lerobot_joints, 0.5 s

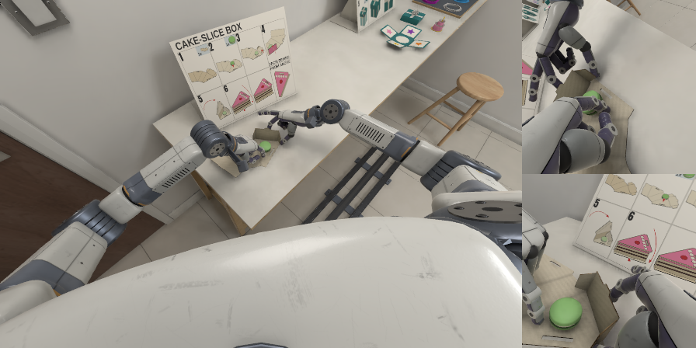R joints 31 50 -46 94 88 -39 -11, 544 -179 824, -7 44 -89, 84 51 19, 83, tips 13 17 124, 24 77 126, 4 153 102, -10 40 66, -21 39 59. L joints 41 19 -64 102 42 -68 7, 464 -53 813, -3 4 -100, -50 86 5, 0, tips 33 -78 95, 29 -110 121, 5 -40 64, -10 -37 59, -22 -37 55. Torso joints 700. Base. Head -14 62. Camera 111 -15 1392, 46 -11 -88, -24 -97 0
{"right_j1.pos": 30.5, "right_j2.pos": 50.4, "right_j3.pos": -46.1, "right_j4.pos": 93.9, "right_j5.pos": 88.3, "right_j6.pos": -39.3, "right_j7.pos": -11.0, "right_grip.pos": 86, "right_thumb_x.pos": 13.3, "right_thumb_y.pos": 17.2, "right_thumb_z.pos": 124.4, "right_index_x.pos": 24.0, "right_index_y.pos": 76.9, "right_index_z.pos": 125.7, "right_middle_x.pos": 4.3, "right_middle_y.pos": 153.1, "right_middle_z.pos": 102.2, "right_ring_x.pos": -10.1, "right_ring_y.pos": 40.0, "right_ring_z.pos": 66.2, "right_little_x.pos": -21.2, "right_little_y.pos": 38.9, "right_little_z.pos": 59.3, "left_j1.pos": 41.2, "left_j2.pos": 19.3, "left_j3.pos": -64.0, "left_j4.pos": 101.6, "left_j5.pos": 41.9, "left_j6.pos": -68.1, "left_j7.pos": 7.1, "left_grip.pos": 0, "left_thumb_x.pos": 32.7, "left_thumb_y.pos": -78.0, "left_thumb_z.pos": 94.7, "left_index_x.pos": 28.8, "left_index_y.pos": -110.0, "left_index_z.pos": 120.8, "left_middle_x.pos": 5.2, "left_middle_y.pos": -39.9, "left_middle_z.pos": 64.3, "left_ring_x.pos": -9.8, "left_ring_y.pos": -37.1, "left_ring_z.pos": 59.2, "left_little_x.pos": -22.0, "left_little_y.pos": -37.2, "left_little_z.pos": 54.5, "t1.pos": 700.0, "forward.pos": 0.0, "left.pos": 0.0, "turn_left.pos": 0.0, "pan.pos": -13.7, "tilt.pos": 62.1}

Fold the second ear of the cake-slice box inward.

{"right_j1.pos": 31.9, "right_j2.pos": 43.3, "right_j3.pos": -43.2, "right_j4.pos": 82.1, "right_j5.pos": 105.6, "right_j6.pos": -47.9, "right_j7.pos": -24.3, "right_grip.pos": 86, "right_thumb_x.pos": 14.9, "right_thumb_y.pos": 16.4, "right_thumb_z.pos": 124.2, "right_index_x.pos": 24.0, "right_index_y.pos": 75.8, "right_index_z.pos": 125.7, "right_middle_x.pos": 4.3, "right_middle_y.pos": 152.8, "right_middle_z.pos": 102.2, "right_ring_x.pos": -10.1, "right_ring_y.pos": 39.9, "right_ring_z.pos": 66.2, "right_little_x.pos": -20.8, "right_little_y.pos": 39.0, "right_little_z.pos": 59.4, "left_j1.pos": 41.5, "left_j2.pos": 18.9, "left_j3.pos": -64.5, "left_j4.pos": 100.7, "left_j5.pos": 41.8, "left_j6.pos": -69.4, "left_j7.pos": 7.2, "left_grip.pos": 0, "left_thumb_x.pos": 32.9, "left_thumb_y.pos": -78.1, "left_thumb_z.pos": 95.3, "left_index_x.pos": 26.8, "left_index_y.pos": -102.0, "left_index_z.pos": 123.8, "left_middle_x.pos": 5.1, "left_middle_y.pos": -40.1, "left_middle_z.pos": 65.0, "left_ring_x.pos": -9.8, "left_ring_y.pos": -37.2, "left_ring_z.pos": 59.1, "left_little_x.pos": -22.0, "left_little_y.pos": -37.7, "left_little_z.pos": 54.7, "t1.pos": 698.8, "forward.pos": 0.0, "left.pos": 0.0, "turn_left.pos": 0.0, "pan.pos": -13.7, "tilt.pos": 62.1}
